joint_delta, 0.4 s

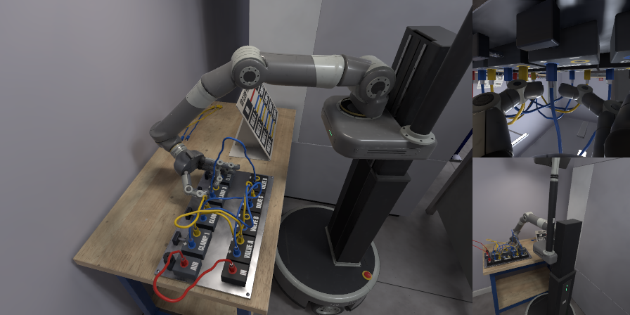R joints -7 76 -6 58 -94 -124 -16, 564 202 82, -68 56 -47, -66 -75 5, 21, tips 0 -23 158, 30 125 157, 0 21 160, -30 120 161. Torso joints 867. Base. Camera 430 793 747, 6 -76 -65, -100 -6 -2

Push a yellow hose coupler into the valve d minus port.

R509502507484502483519499t500499500i500500500m500500500r500503497 B500500500
